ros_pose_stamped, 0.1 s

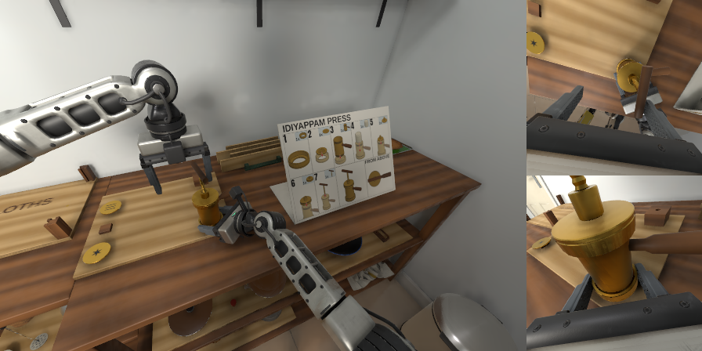R 483 216 28, 31 86 -41, 94 -34 0, 69. L 445 239 199, 0 1 -100, 54 -84 -1, 100. Base. Camera 126 12 480, 79 11 -61, 14 -99 0
right_pose: {position: {x: 0.4827, y: 0.2156, z: 0.0278}, orientation: {x: -0.688, y: -0.481, z: -0.445, w: 0.311}}
right_gripper: {position: 0.0694}
left_pose: {position: {x: 0.4449, y: 0.2387, z: 0.1988}, orientation: {x: -0.960, y: -0.280, z: -0.003, w: 0.005}}
left_gripper: {position: 0.1003}
base: {forward: 0.0000, left: 0.0000, turn_left: 0.000}

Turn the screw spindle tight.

right_pose: {position: {x: 0.4827, y: 0.2155, z: 0.0279}, orientation: {x: -0.688, y: -0.481, z: -0.446, w: 0.312}}
right_gripper: {position: 0.0591}
left_pose: {position: {x: 0.4254, y: 0.2552, z: 0.1988}, orientation: {x: -0.958, y: -0.288, z: -0.003, w: 0.005}}
left_gripper: {position: 0.1001}
base: {forward: -0.0002, left: 0.0001, turn_left: 0.000}
